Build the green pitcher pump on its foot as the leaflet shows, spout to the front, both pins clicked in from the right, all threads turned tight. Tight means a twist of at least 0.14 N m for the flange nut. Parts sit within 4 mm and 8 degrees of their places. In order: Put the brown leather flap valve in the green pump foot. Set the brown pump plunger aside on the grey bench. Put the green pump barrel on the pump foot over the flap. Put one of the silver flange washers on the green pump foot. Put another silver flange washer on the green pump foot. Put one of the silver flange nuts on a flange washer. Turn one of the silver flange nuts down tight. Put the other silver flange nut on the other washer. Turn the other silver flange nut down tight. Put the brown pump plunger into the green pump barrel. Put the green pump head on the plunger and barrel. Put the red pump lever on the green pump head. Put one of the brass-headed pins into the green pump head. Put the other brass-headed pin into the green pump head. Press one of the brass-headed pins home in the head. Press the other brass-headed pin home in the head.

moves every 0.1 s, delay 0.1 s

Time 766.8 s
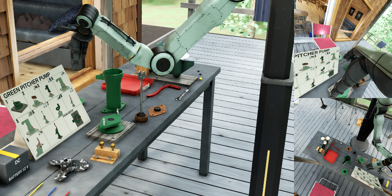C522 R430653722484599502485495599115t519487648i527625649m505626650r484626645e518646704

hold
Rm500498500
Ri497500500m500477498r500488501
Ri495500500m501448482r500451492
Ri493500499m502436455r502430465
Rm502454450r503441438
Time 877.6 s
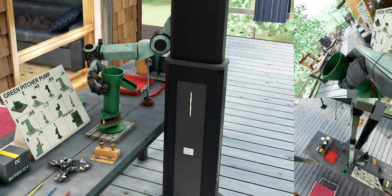C522 R465682739580529447442512419069t508517648i526608653m504603649r484606645e520651788

R500500500
R501501499
R501501500
R501502501
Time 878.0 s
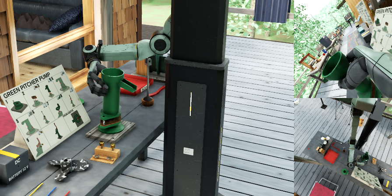C522 R465684739580528447442512419069t508517648i526608653m504603649r484606645e520651788

R500502501
R500502501
R500502500
R501501500500500501500
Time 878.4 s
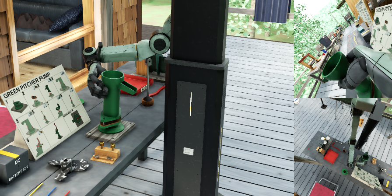C522 R465686739580528447442512419069t508517648i526608653m504603649r484606645e519650788

R501501501
R501502501
R500501501
hold
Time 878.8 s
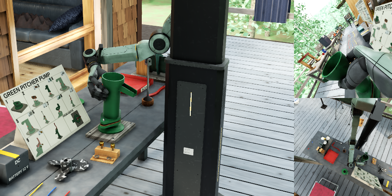C522 R466689739580529447442511419069t508517648i526608653m504603649r484606645e519650788

R500497500
hold
hold
hold
hold
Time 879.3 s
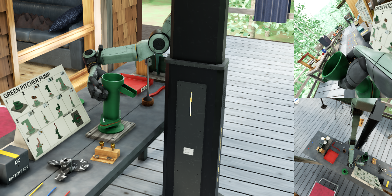C522 R465689739580529447442511419069t509517648i526608653m504603649r484606645e519650788

hold
R498499502499500499500
R496501503498500498500
R495501504498500498500
R495501503499499498500r500499500
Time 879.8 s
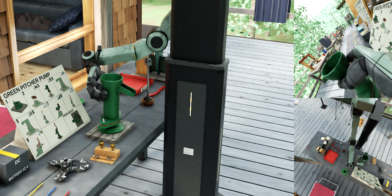C522 R464690740580527447442511419069t510517648i526608653m505603649r484605645e516648789

R498500502
R501501500
R501500500
Rt509532494
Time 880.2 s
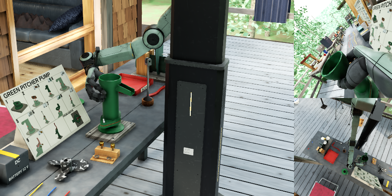C522 R463691740581525447443511418069t511517648i526608653m505603650r484605645e512644790

R500498500500500500500
hold
hold
Rt508532494
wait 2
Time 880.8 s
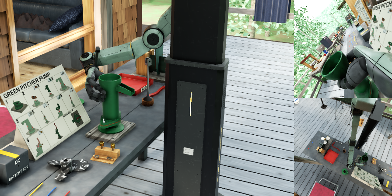C522 R463691740581525447443511418069t510517648i526608653m505603650r484605645e512644790

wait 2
Rt507530495i501494501m500489499r501499500
R501500500t503515499i500496501m500495500
Rt500499500i500501500m500499500r499500500
Rm500500499r499501500
Rt500499500i500502500m500501500
Rr500502500
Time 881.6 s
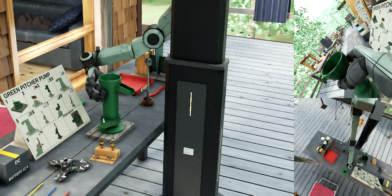C522 R463691740581525447443510418073t510515648i526609653m505604649r483606645e512644790

Rt500499500m500501500r500502500
Rt502495500i500503499m500504500r500505500
Rt506488500i501510498m500508500r500508500
Rt507484500i501515496m500510500r500510500
Rt506482500i501517495m500511500r500510500
Rt504487500i501509497m500511500r501509500
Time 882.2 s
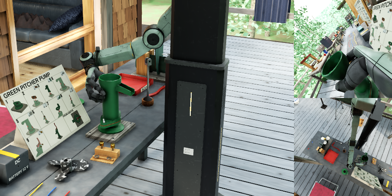C522 R463691740581525447443511418096t516501648i527619651m505614650r483617645e512645790

Rt502489499m500510500r501507500
Ri500503499r500505500
Rt501497500
hold
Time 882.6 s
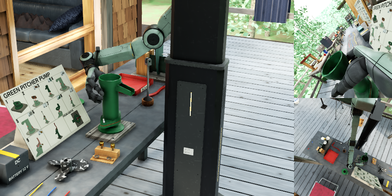C522 R463691740581525447443511418115t519487647i527621650m505625650r484625645e512645790

hold
hold
hold
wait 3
R499500500
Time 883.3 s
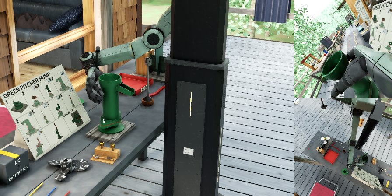C522 R463691740581525447443511418115t519487647i527623650m505626650r484626645e512645790

R499500500501500500500
hold
hold
R500498501
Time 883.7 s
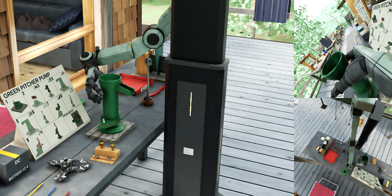C522 R463691740581526447443511418115t520487647i527623650m505626650r484626645e512644790

R496491503
R492482505
R488474508
R487471509
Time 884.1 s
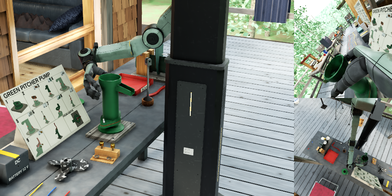C522 R460685742581526447443511419115t520487647i527623650m505626650r484626645e511644790

R487472508
R489476507
R494486505
hold
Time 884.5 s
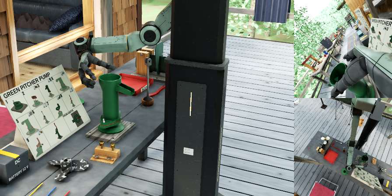C522 R455674745581526447443511419115t520487647i527623650m505626650r484626645e508641792

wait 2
Rm500499500
Ri498502499m500482499r500490501
Ri495502499m501445482r500456495
Ri494502499m502436458r502427464
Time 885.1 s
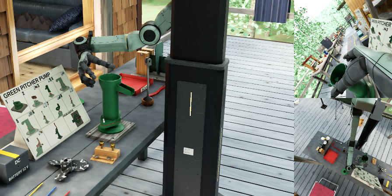C522 R455674746581526447443511418115t520487648i527623650m505621650r484624646e508641792

Ri495503499m502452445r503438441
Rm502479459r503470447
Rr501494472
Rm500499494
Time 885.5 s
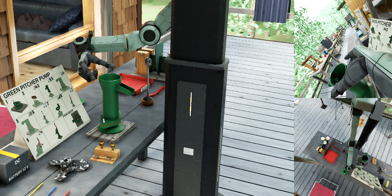C522 R455674746581526447443511418082t520487648i520624649m507554595r486548592e508641792

Rm500500498r500500494
Rr500501496
hold
hold
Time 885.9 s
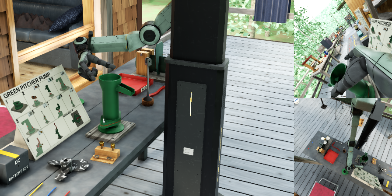C522 R455674746581526447443511418082t520487648i520624649m508552590r486548580e508641792

hold
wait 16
R495498513501503499500t500507501i500496501
R491497527502507498500t500511501i500493501
R492497539503511498500t500513501i500491501
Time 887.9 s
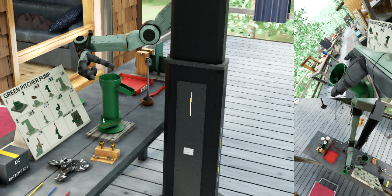C522 R453673751578525443439513422072t520494649i520617651m508552589r486548580e508641795

R496497547504515498500t500511500i500493499
R502498549504517497500t500511500
R507499547504517496500t500510499
R511500544505517496500t500510494i499497499
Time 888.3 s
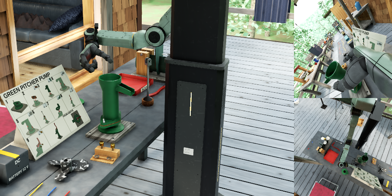C522 R451672769565526429424520438055t520506649i520609650m508552589r486548580e516646802

R514501542505517496500t501511486i500493500
R517501540504517496500t502510483i500490495
R519500538503516496500i500490490
R520500536503516495500t501506493i501490485
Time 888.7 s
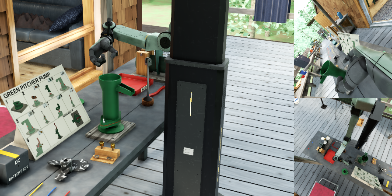C522 R457672788545529416412528462036t521521633i520599647m508552589r486548580e531654807

R521500535504517495500t500507497i502491485
R522500533504517495500t500506498i502491490
R523500532503516495500t500506499i502491496
R524501531503516495500t500500501i500499499
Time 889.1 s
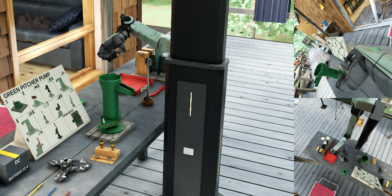C522 R465672803523532408408536489022t522528629i522587630m508552589r486548580e545660808

R525501529503517495500t501503498i501495498m500500498r500500498
R526500528503517495500t500495500i500498500m501500500r501500500
R526500526503516494500t500499500i500496501m500500501r500500501
R526500525503516494500t500502501r500500501
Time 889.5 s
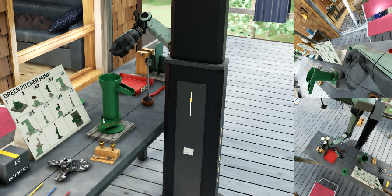C522 R475672817500536407411543516020t522528628i523582630m508552589r487548579e557663805

R527500524502516495500
R527500523502516494500t500502499i500498499
R527500522502517494500t501507497i502491497m500500497r500500498
R528501521502517494500t500501500i500499500m501500500r500499500
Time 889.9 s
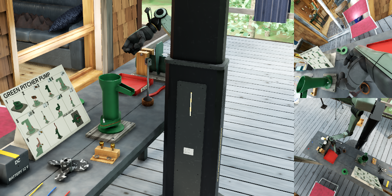C522 R486672828479540411423549540016t522531628i523580630m508552590r487549580e566666799

R528501520502516494500t500501500i500499500m501500500r500499500
R528500518502516494500t500498501i499505501m500500502r500500501
R528501517502516494500t500499501
R527501516501517493500i500502501
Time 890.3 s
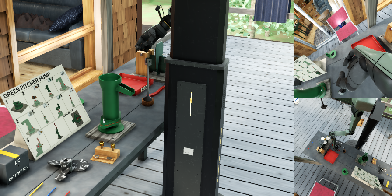C522 R498673838459546421441553561014t523533628i523579630m508552590r487548580e572667793

R527501515501517493500
R528502515501516494500
R527502514501516494500
R527502513501517493500
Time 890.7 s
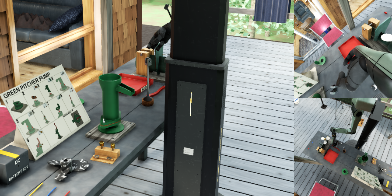C522 R510673845444551435465557574015t523532629i523580631m508552590r487548580e575667786

R526502512500517493500
R526503511500517493500
R526503510500517493500
R526503510500517494500
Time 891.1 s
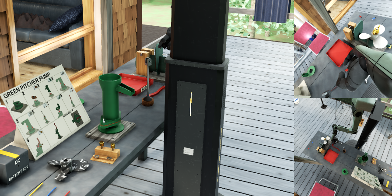C522 R521674852434558452492558581015t523532629i523580631m508552590r487548580e577667780

R525503510500517494500
R525504508499517493500
R524505508499517493500
R523505507499517493500
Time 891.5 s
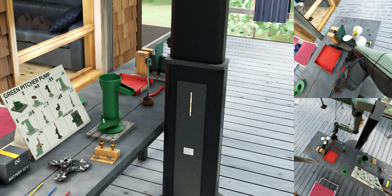C522 R534676857429564472522558578015t523532629i523580631m508552590r487548580e577667773

R524505507499517493500
R524506507499517493500
R523507506498517493500
R522507505498517493500
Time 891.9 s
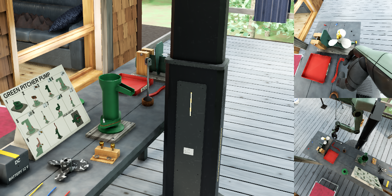C522 R543678861430570488545557569015t523532629i523580631m508552590r487548580e577666770

R521507505498517493500
R520508505498517494500
R520509505498517494500
R520510504498517493500
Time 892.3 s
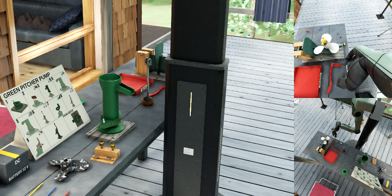C522 R553681864435576504566553553015t523532629i523580631m508552590r487548580e577666767

R520510504497517493500
R519511504497517494500
R519512504497518494500
R518513503497518494500
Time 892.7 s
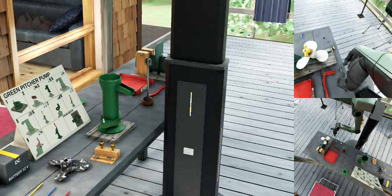C522 R563686866446582517582548530015t523532629i523580631m508552590r487548580e578666767

R518513503497517494500
R517515503496517495500
R517516503496517495500
R517517504496517494500
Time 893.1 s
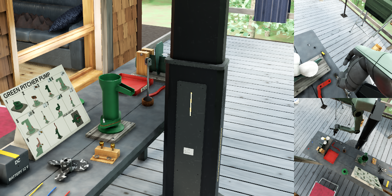C522 R571693868458587526591542504015t523532629i523580631m508552590r487548580e578666770

R516519504496518494500
R515522503496518495500
R514525503496517495500
R514530503496517495500
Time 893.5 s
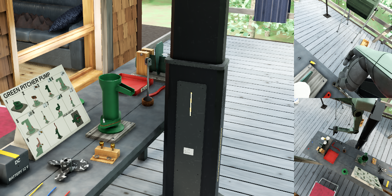C522 R579702870473591530591535477015t523532629i523580631m508552590r487548580e577667774

R512534504496517496500
R510535503496515496500
R508534503496513496500
R506530502497510497500
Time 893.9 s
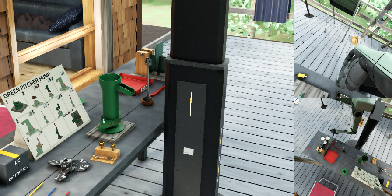C522 R585720872488595529583526451015t523532629i523580631m508552590r487548580e576667782

R504524501498508498500
R503513500
R501504500
R500500500500500500500
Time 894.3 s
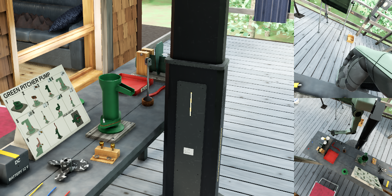C522 R587727872491596528580523445015t523532629i523580631m508552590r487548580e576667784

hold
R500499500
R500495500e500495500
R500487500e500487500
R500480500e500481501
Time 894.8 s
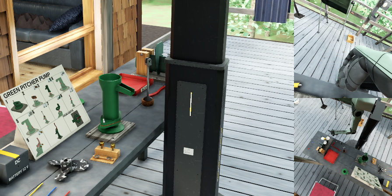C522 R587725872491596528580523445015t523532629i523580631m508552590r487548580e576666784

R500476500e500479501
R500474500e500479501
R500477500e500480500
R500483500e500480500
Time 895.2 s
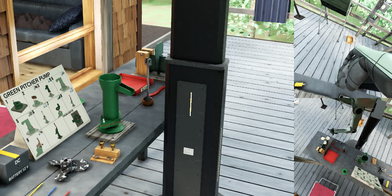C522 R587714872491596528580523445015t523532629i523580631m508552590r487548580e576658785

R500490500e500482500
hold
hold
hold
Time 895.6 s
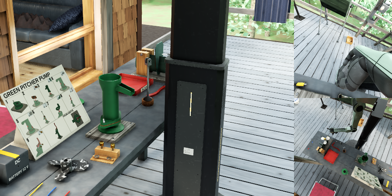C522 R587710872491596528580523445015t523532629i523580631m508552590r487548580e576651785

hold
hold
B500500497
B500500488
B500500478
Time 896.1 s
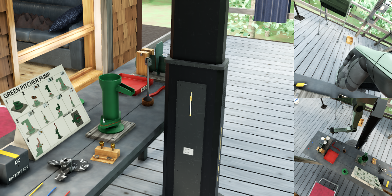C522 R587710872492596528580523444015t523532629i523580631m508552590r487548580e576651784

B500500477
B500500486
B498500496
B494500500
